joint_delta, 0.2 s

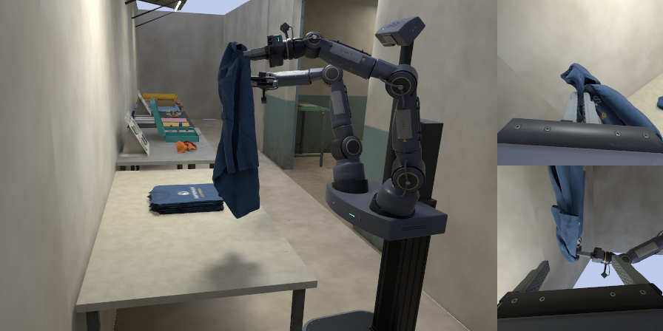R joints 1 6 -32 80 75 96 83, 458 -285 619, 45 89 -1, -89 45 -1, 110. L joints -38 23 2 60 -50 36 -5, 615 -5 724, 94 -28 -19, -34 -73 -59, 8. Torso joints 591. Base. Camera 1054 1293 706, -32 -91 -26, -95 32 4

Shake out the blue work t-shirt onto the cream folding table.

R501499501505508501498500 L498500499498497498501496
